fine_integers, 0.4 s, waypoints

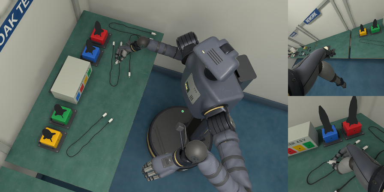R 395 -450 69, 54 44 -72, 43 -88 -22, 0, tips 15 36 123, 18 57 125, 7 45 62, -10 43 56, -22 42 51. L 402 325 532, 0 0 -100, -100 0 0, 96, tips 15 12 123, 21 -106 124, 4 -106 125, -13 -107 122, -28 -104 102. Base. Camera 566 474 1635, -16 -37 -91, -96 27 5
39477,-44971,6866,-25732,-4744,-9231,0,1496,3644,12331,1834,5695,12483,654,4490,6207,-1005,4327,5560,-2179,4175,5060,40219,32521,53231,22218,-22207,4,9600,1504,1202,12308,2109,-10566,12423,400,-10620,12530,-1254,-10690,12154,-2814,-10437,10222,0,0,0

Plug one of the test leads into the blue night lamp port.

43681,-48716,6595,-27071,1042,-10384,0,2047,6092,11241,2110,3246,11238,648,4502,6287,-1018,4356,5541,-2138,4175,5058,40199,32522,53233,22217,-22208,4,9600,1505,1202,12308,2109,-10566,12423,400,-10620,12530,-1254,-10690,12154,-2814,-10437,10222,2,0,1
